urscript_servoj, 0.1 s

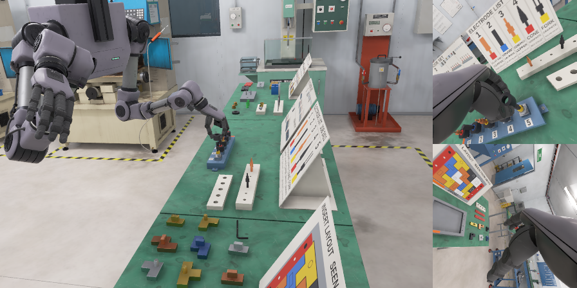R joints 25 32 122 -7 -104 -1, 483 -506 443, 2 -57 -82, 96 -23 19, 96, tips 15 -12 123, 26 105 124, 5 106 125, -16 106 122, -40 102 103. L joints -16 -8 125 -22 -75 23, 368 293 142, 1 0 -100, -88 -47 -1, 25, tips 15 -25 124, 22 -64 126, 5 -64 125, -12 -43 56, -28 -40 51. Torso joints 613. Base. Camera 1120 -871 666, -51 78 -38, 85 53 -6
servoj([0.4386, 0.5593, 2.1288, -0.1161, -1.8109, -0.0260]) # right
rq_move(0) # right
set_thumb([0.015, -0.012, 0.123]) # right
set_index([0.026, 0.105, 0.124]) # right
set_middle([0.005, 0.106, 0.125]) # right
set_ring([-0.016, 0.106, 0.122]) # right
set_little([-0.040, 0.102, 0.103]) # right
servoj([-0.2752, -0.1368, 2.1850, -0.3906, -1.3008, 0.4021]) # left
rq_move(190) # left
set_thumb([0.015, -0.025, 0.124]) # left
set_index([0.022, -0.064, 0.126]) # left
set_middle([0.005, -0.064, 0.125]) # left
set_ring([-0.012, -0.043, 0.056]) # left
set_little([-0.028, -0.040, 0.051]) # left
set_torso([0.613])
set_base([0.000, 0.000, 0.0000])

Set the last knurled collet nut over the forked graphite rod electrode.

servoj([-0.2777, -0.1338, 2.1615, -0.3931, -1.2854, 0.4109]) # left
rq_move(229) # left
set_thumb([0.017, -0.047, 0.117]) # left
set_index([0.021, -0.053, 0.122]) # left
set_middle([0.005, -0.054, 0.121]) # left
set_little([-0.027, -0.040, 0.051]) # left
set_base([0.000, 0.000, 0.0001])
